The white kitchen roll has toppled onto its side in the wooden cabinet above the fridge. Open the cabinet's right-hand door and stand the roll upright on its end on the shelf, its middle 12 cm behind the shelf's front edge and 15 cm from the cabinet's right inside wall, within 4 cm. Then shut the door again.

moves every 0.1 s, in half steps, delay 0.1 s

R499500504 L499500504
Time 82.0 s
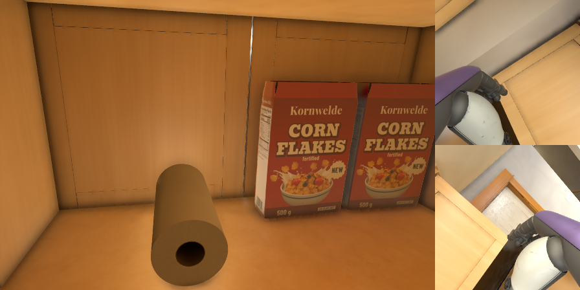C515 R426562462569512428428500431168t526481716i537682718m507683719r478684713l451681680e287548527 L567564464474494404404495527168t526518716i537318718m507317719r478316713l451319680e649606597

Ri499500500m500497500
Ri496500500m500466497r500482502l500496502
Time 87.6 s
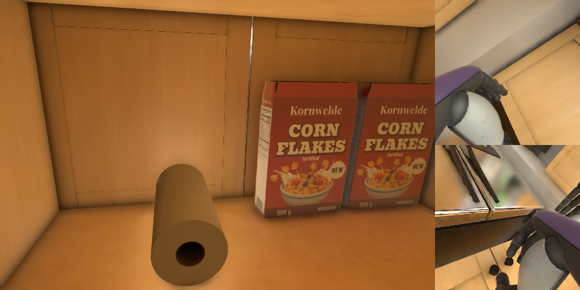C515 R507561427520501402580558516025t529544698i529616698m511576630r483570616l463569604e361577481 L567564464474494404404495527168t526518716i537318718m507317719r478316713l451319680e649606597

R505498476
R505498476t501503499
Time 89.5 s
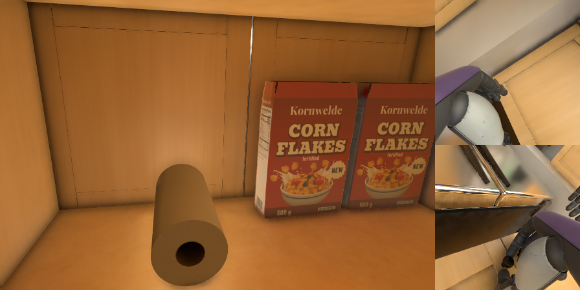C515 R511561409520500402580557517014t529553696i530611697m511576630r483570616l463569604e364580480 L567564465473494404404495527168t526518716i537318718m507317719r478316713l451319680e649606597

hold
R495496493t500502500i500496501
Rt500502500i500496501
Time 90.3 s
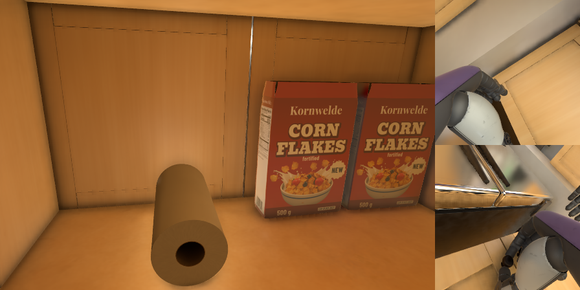C515 R511560410520500402580557517008t529558696i530608698m511576630r483570616l463569604e364580480 L567564465473494404404495527168t526518716i537318718m507317719r478316713l451319680e649606597

Rt502519492i504480491m500499494r500500495
Rt502517494m500500494r500500495l501501496
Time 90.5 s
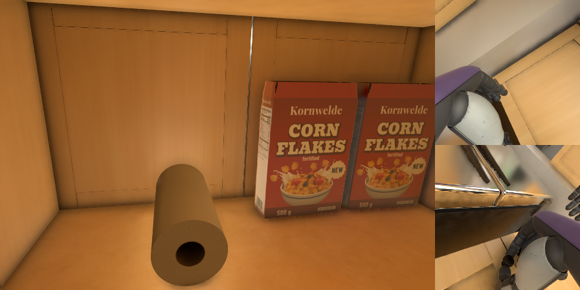C515 R511560409520500402580557517005t530560694i531606696m511576627r483570613l463569602e364580480 L567564464474494404404495527168t526518716i537318718m507317719r478316713l451319680e649606597

R492496498m500500494r500501495l501501496 L495496503
R485492503498498502500m500500495r500501495l501501496 L490494500499500504500
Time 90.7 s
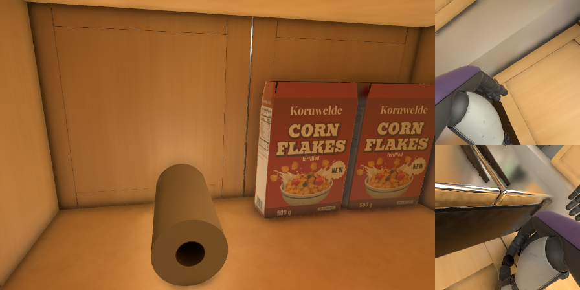C515 R511560409520501402581557517003t530561694i531605695m511575623r483570610l463570599e364580480 L567564464473494404404495527168t526518716i537318718m507317719r478316713l451319680e649606597

R476488509t502516494m500500495r500501495l500501496 L484492497500500508500
R468484518498494500500m500500495r500501495l500501496 L484494497
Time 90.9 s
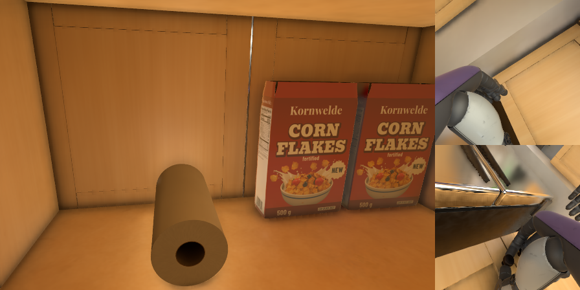C515 R511560409520500402580557517002t530562694i531605696m511575619r483571606l463571596e363580480 L567564464474494404404494527168t526518716i537318718m507317719r478316713l451319680e649606596

R463482529500492500500i503480492m500500495r499501495l500501496 L483492503499500504500
R460482545500490500500t502514493m500501496r499501496l500501496 L467484501500500512500
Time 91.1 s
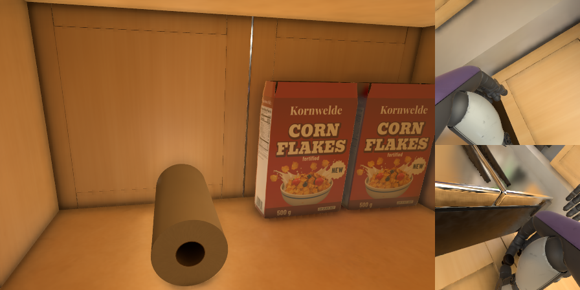C515 R511560409522500402580557518002t529564694i531608697m511576616r483571603l462571593e361581480 L566564463474494404404491527168t526518716i537318718m507317719r478316713l451319680e648605594

R457484559498488500500m500502497r499502497l500501497 L446478495501500525500
R453484570498482500500 L428474483503498537500
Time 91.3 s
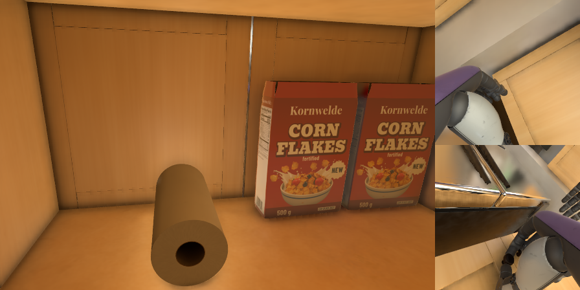C515 R510560412525500403580557521002t529564694i530610699m511576613r483572600l462572591e358582479 L565564462474492404405486527168t526518716i537318718m507317719r478316713l451319680e647604591

R454488566500480500500m500502498r500503498l500501499e448524494 L420474471501498545500
R455492570500478500500e442526494 L422478462501498547500
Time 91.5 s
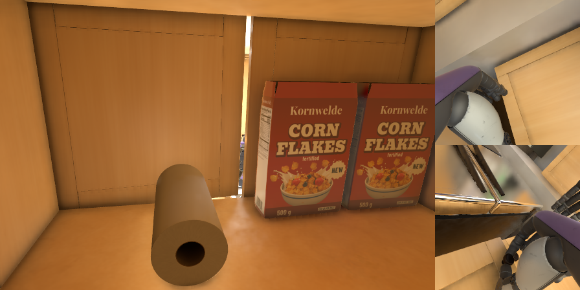C515 R507560421531499405578557525003t529564694i530610698m511577611r482573599l462573589e353583479 L558561461475490404408473527168t526519716i537318718m507317719r478316713l451319680e642601581

R452496584500474502500e436536495 L426482462501498547500e432484394
R439498600502470502500e423544497 L426482471501498547500e439474418
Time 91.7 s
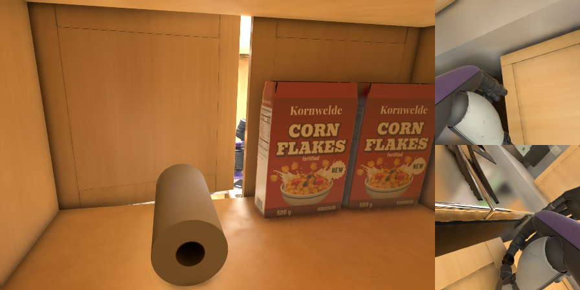C515 R504560429539499408576557532004t529564694i530609698m511579610r483575598l461573589e346585479 L551559456479486403414456525168t526519716i537318718m507317719r478316713l451319680e635598568

R427500610502466500500e416552499 L425482479499500547500e446460444
R417500606502466502500e409556504 L431482480499500547500e450462455
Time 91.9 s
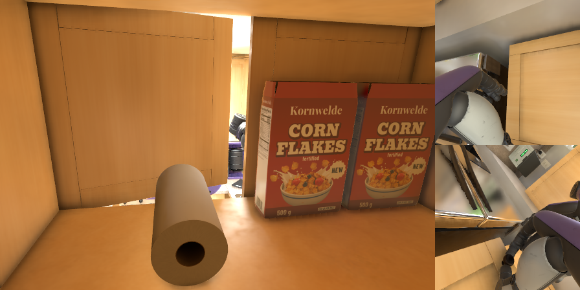C515 R498560442553499415570557543004t529562694i530607697m511579610r483575598l461574589e332590479 L542557451484482403427437524168t526519716i537318718m507317719r478316713l451319680e625590557

R415498595502466502500 L438486475501500545500e451482451
R411498584502468502500 L440490472503500546500e452484456
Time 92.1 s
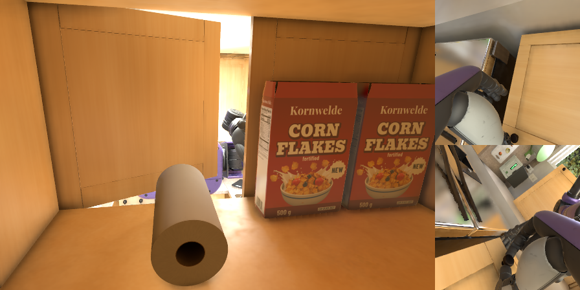C515 R491560452561499421565557550005t529562694i530606697m511579610r483575598l461574589e326593480 L537555450487479403436427524168t526519716i537318718m507317719r478316713l451319680e622587555

R407498577502468502500t502517494i503481492 L443490470503500546500e455490458
R399498575502468502500 L442490476501500545500e457510452
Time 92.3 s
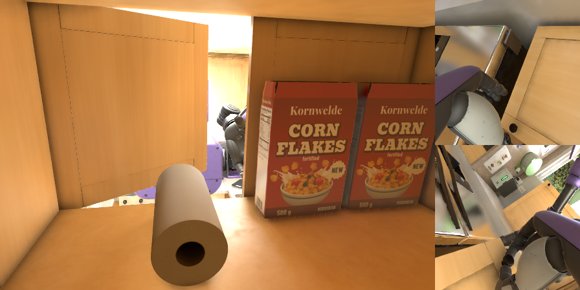C515 R483560462571499430558557558005t529561694i530606697m511579610r483575598l461574589e316598482 L531554446492479403450416522168t526519716i537318718m507317719r478316713l451319680e616584550

R392498570500466502500 L441488480501500545500e455522448
R387498563500466502500 L443492478501498545500e455528448
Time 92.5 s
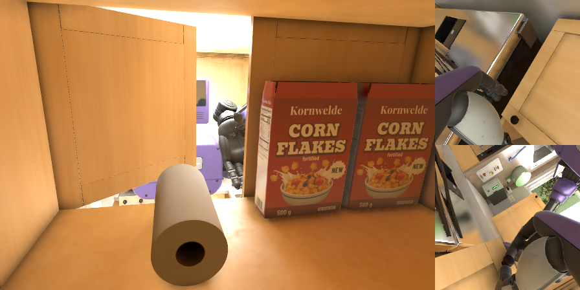C515 R472560471580499440550557565005t529562694i530606697m511579610r483575598l461574589e306604484 L525554443498479402467408521168t526519716i537318718m507317719r478316713l451319680e611582545

R389498553502468502500 L448494475501498547500e457530452
R389498545502468502500i504480491 L452492476501498547500e460536455
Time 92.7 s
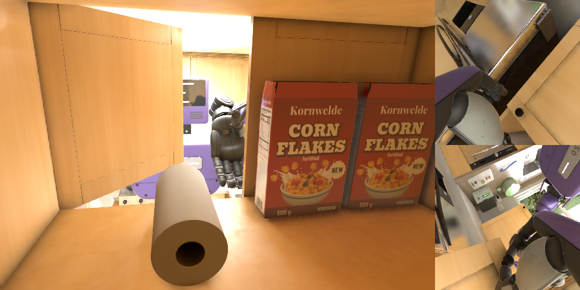C515 R460560479587499452540557571005t529561694i530606697m511579610r483575598l461574589e297612488 L519553440503480402484403519168t526519716i537318718m507317719r478316713l451319680e605583540

R386498538502468502500 L453492478501498545500
R379498531502468502500e477564514 L453492478501498545500
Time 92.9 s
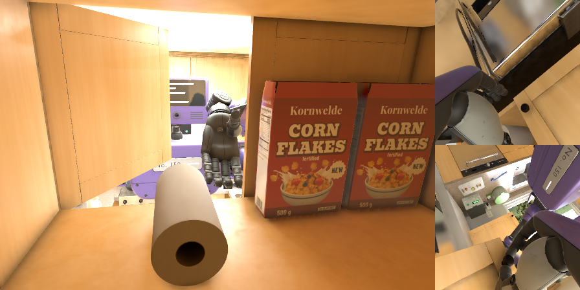C515 R448560485593499463531557576005t529561694i530606697m511579610r483575598l461574589e291619491 L514552437509483402502402518168t526519716i537318718m507317719r478316713l451319680e600584535

R377498522500468502500 L453492480501498545500
R379498514499468504500 L453494480501498545500
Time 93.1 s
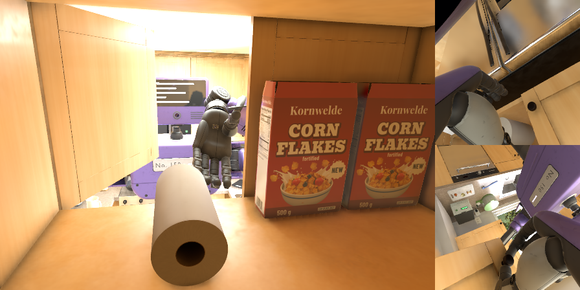C515 R435560489597499476521557580005t529561694i531606697m511579610r483575598l461574589e286626494 L509552435513486402520403516168t526519716i537318718m507317719r478316713l451319680e595586531

R384498507499470504500 L457492479499498547500
R398498500499472504500 L461494480501498547500
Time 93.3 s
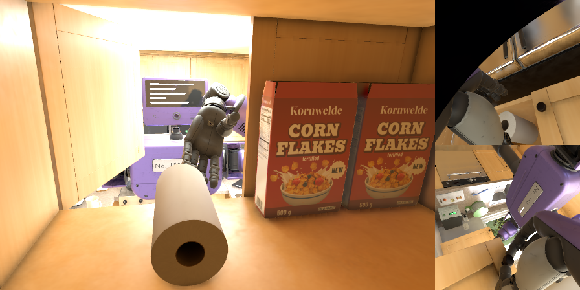C515 R421560492599498489510557582005t529561694i531606697m511579610r483575598l461574589e283631496 L504552432517491402537408515168t526519716i537318718m507317719r478316713l451319680e590589528

R411498496500476502500 L463494480503498546500
R428498493500480502500 L461492482501500545500
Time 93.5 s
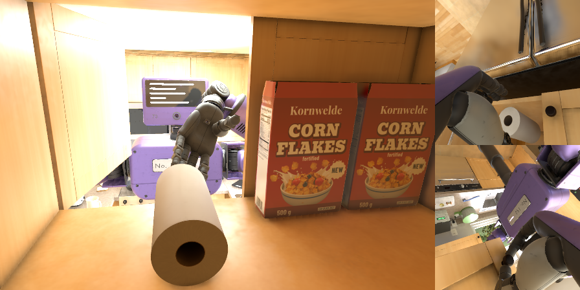C515 R409560493600499500501557582005t529561694i531606697m511579610r483575598l461574589e282633497 L500552430521496402553417514168t526519716i537318718m507317719r478316713l451319680e586592525

R444498495499486504500 L461492482501498545500
R462498496497490504500 L465492483503498546500
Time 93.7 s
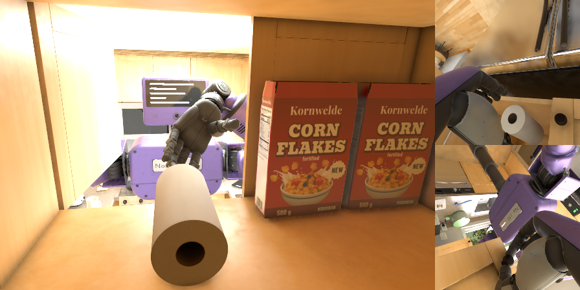C515 R401560492600498509494557582005t529561694i531606697m511579610r483575598l461574589e282634497 L496551427522503402568427513168t526519716i537318718m507317719r478316713l451319680e583595522

R476500499498494502500 L467492483503498546500
R488500500 L469492483503498546500
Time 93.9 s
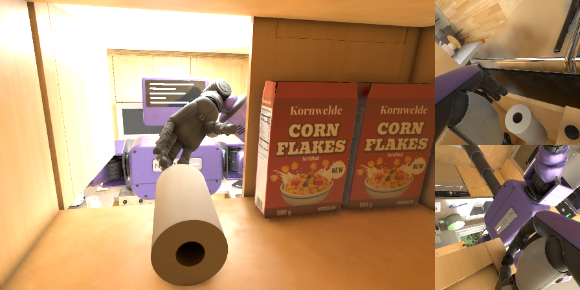C515 R396560492599499513489557581005t529561694i531606697m511579610r483575598l461574589e282634497 L491551425523509403579441513168t526519716i537318718m507317719r478316713l451319680e579598520

L467492483503500546500
L467492483501498545500e489552485
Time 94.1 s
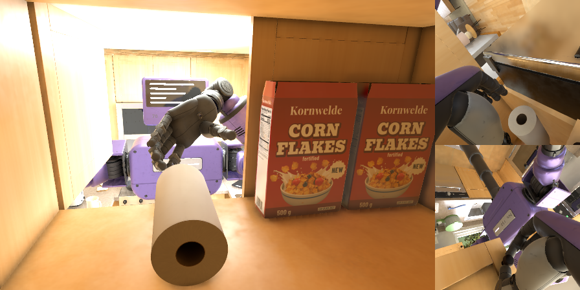C515 R394560492599499515488557581005t529561694i531606697m511579610r483575598l461574589e282634497 L487551422521518404591460513168t526519716i537318718m507317719r478316713l451319680e575604516

L469494483503498546500e507540495
L471492484503498546500e503544495
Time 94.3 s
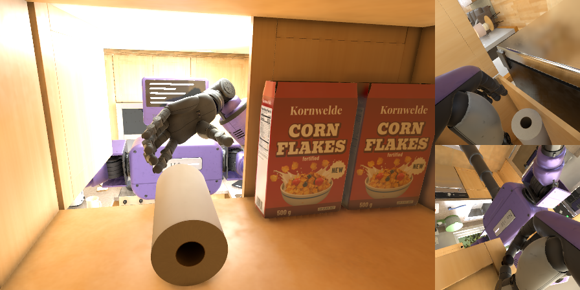C515 R394560492599500514488557581005t529561694i531606697m511579610r483575598l461574589e282633497 L483551420519524405596477514168t526519716i537318718m507317719r478316713l451319680e574605516

L474492487503500544500e509542498
L476494487501500537500e512532500
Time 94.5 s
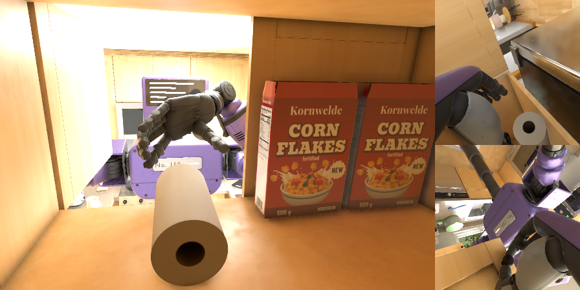C515 R394560492599500514488557581005t529561694i531606697m511579610r483575598l461574589e282633497 L480550419517529406598490515168t526519716i537318718m507317719r478316713l451319680e574607515

L482494490500500531500e510534500
L487498495500502522500e501538496
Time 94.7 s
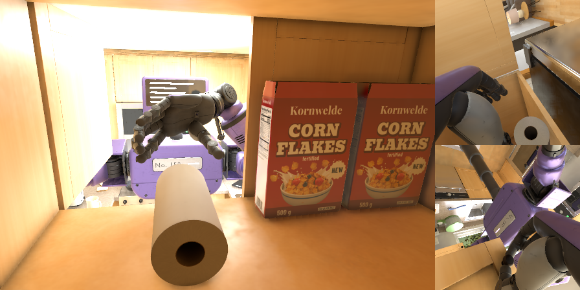C515 R394560492599500514488557581005t529561694i531606697m511579610r483575598l461574589e282633497 L477550417513534407598508516168t526519716i537318718m507317719r478316713l451319680e575609516

L492498498498502512500e499536496
L498498502497502504500e495526495
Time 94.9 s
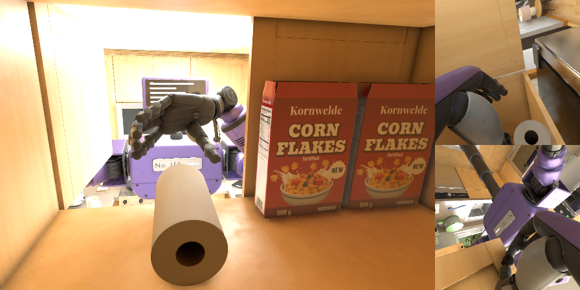C515 R394560492599500514488557581005t529561694i531606697m511579610r483575598l461574589e282633497 L475550416510535407598514516168t526519716i537318718m507317719r478316713l451319680e575610516

hold
L499498504
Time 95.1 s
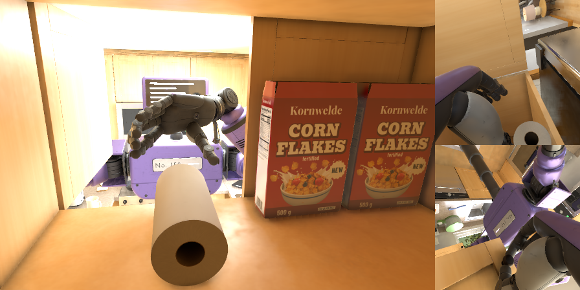C515 R394560492599500514488557581005t529561694i531606697m511579610r483575598l461574589e282633497 L475550416509535407597516516168t526519716i537318718m507317719r478316713l451319680e575612515

hold
hold
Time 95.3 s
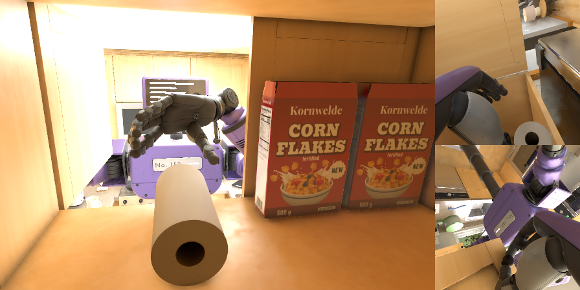C515 R394560492599500514488557581005t529561694i531606697m511579610r483575598l461574589e282633497 L475550416509534407598516515168t526519716i537318718m507317719r478316713l451319680e575612515

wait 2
L499496506
hold
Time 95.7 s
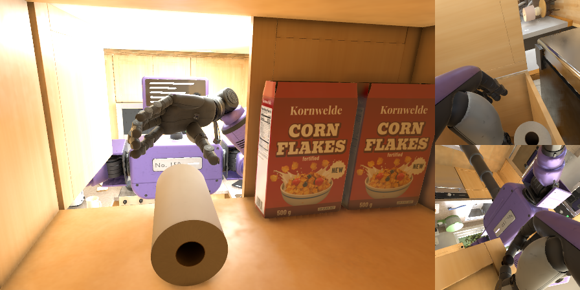C515 R394560492599500514488557581005t529561694i531606697m511579610r483575598l461574589e282633497 L475550416509534407598516515168t526519716i537318718m507317719r478316713l451319680e575612515

hold
hold
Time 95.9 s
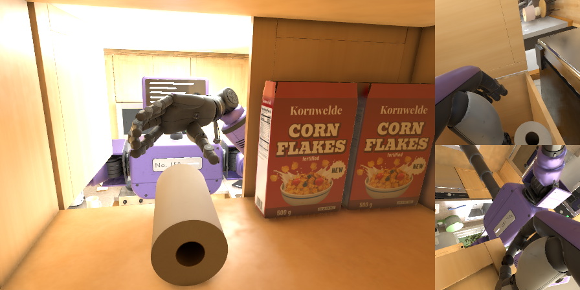C515 R394560492599500514488557581005t529561694i531606697m511579610r483575598l461574589e282633497 L475550416509534406598516515168t526519716i537318718m507317719r478316713l451319680e575612515

L501500494t500496501i500504501m500504500r500504500l500503502
L503504486500500498500t500489501i500512501m500512500r500512500l500509505
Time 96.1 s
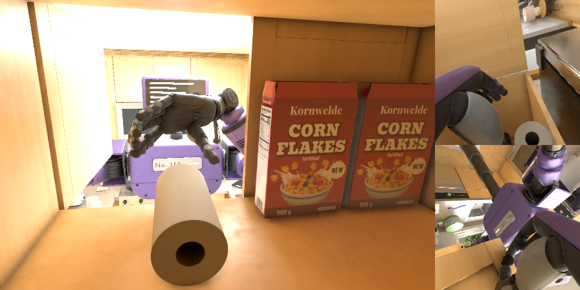C515 R394560492599500514488557581005t529561694i531606697m511579610r483575598l461574589e282633497 L475550416509534407598516515168t526519716i537318718m507317719r478316713l451319680e575612515

L508512469503498496500t500492501i500513501m500512500r500512500
L513516456503498495500t500494500i500504500m500505500r500505500l501507503
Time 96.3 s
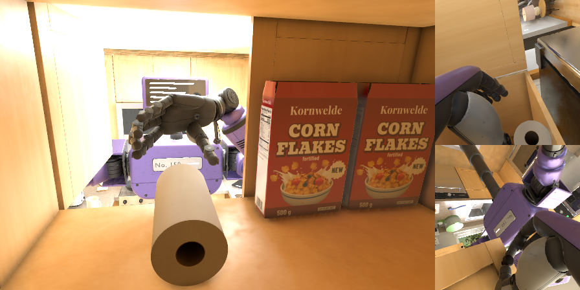C515 R394560492599500514488557581005t529561694i531606697m511579610r483575598l461574589e282633497 L475550414509535407598515515163t527513717i537324720m507322719r478322713l451323682e575612515

L518522440504496493500t500499500i500499500r500504500e504490503
L523526429504496493500t500492501i500502500m500502500e509482506
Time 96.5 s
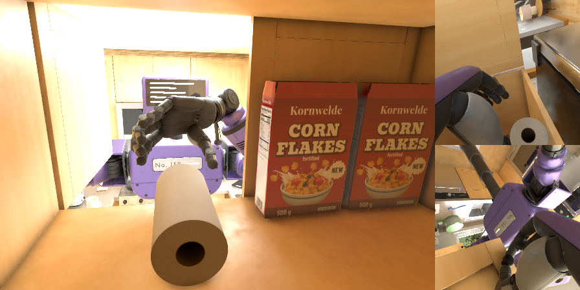C515 R394560492599500514488557581005t529561694i531606697m511579610r483575598l461574589e282633497 L477552409511536407598513517153t527509718i537330720m507329719r478328713l451329685e574612515

L525522426501498494500t500497500i500503500m500504500e498490500
L521518427501500494500t500493501m500502500
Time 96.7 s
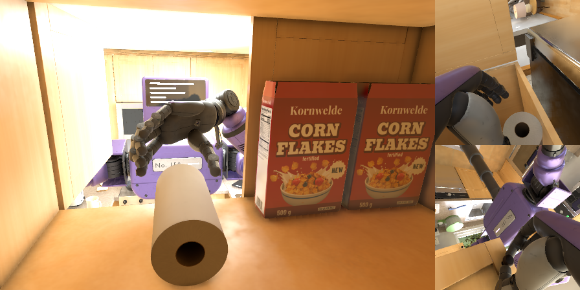C515 R394560492599500514488557581005t529561694i531606697m511579610r483575598l461574589e282633497 L480556399515538409598508520148t527504718i537331720m507329719r478330713l452330685e575607516

L516512434t500486501i500506501m500504500
L509508445t500502500i500500499m500501500l500502501
